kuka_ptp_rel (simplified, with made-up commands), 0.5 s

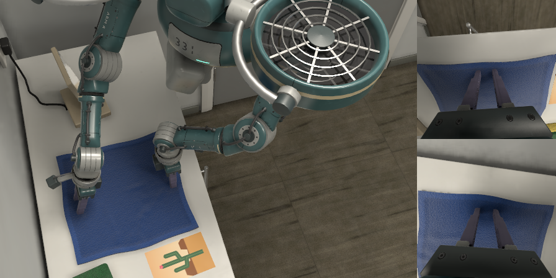R joints 45 9 -69 35 35 -56 -100, 414 -192 16, 20 -19 -96, -68 -73 0, 30. L joints 39 1 -93 68 42 -70 33, 231 -16 15, -1 0 -100, 69 73 -1, 26. Torso joints 633. Camera 805 382 1439, -45 -22 -87, -48 88 2

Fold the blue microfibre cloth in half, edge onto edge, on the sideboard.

R: PTP_REL {A1 -0.29, A2 0.59, A3 0.17, A4 1.07, A5 -0.01, A6 -0.10, A7 0.43}
R: GRIP(6.4)
L: PTP_REL {A1 -0.10, A2 0.21, A3 -0.11, A4 0.43, A5 -0.24, A6 -0.03, A7 0.17}
L: GRIP(5.5)
